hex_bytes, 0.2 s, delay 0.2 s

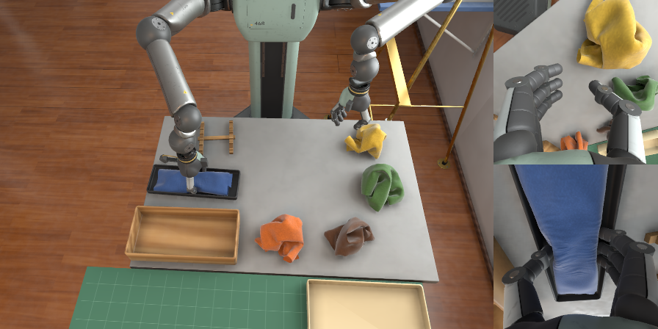R -212 1065 630, 1 100 3, 8 -3 100, 63, tips 0 -42 145, 23 39 147, 0 39 147, -23 38 147. L 307 956 779, 1 100 -1, 79 -1 -61, 39, tips 0 29 145, 23 -28 147, 0 -28 147, -23 -28 147. Base. Camera 1870, -3 84 54, 100 4 0

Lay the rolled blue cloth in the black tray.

8008008008008008007CC80080080080080080080080080080080F7FE800800800800800800B0C800800800800800800800800800800800800800800800
